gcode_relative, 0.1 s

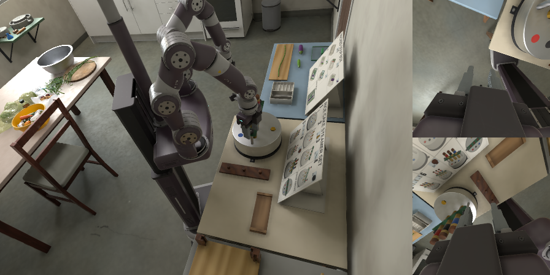R 300 -166 318, 0 0 -100, -78 -62 0, 44. L 291 305 228, 0 -1 -100, -31 -95 1, 36. Base. Camera 182 -858 1116, -6 67 -74, 97 -14 -21

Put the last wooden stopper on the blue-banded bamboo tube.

M2
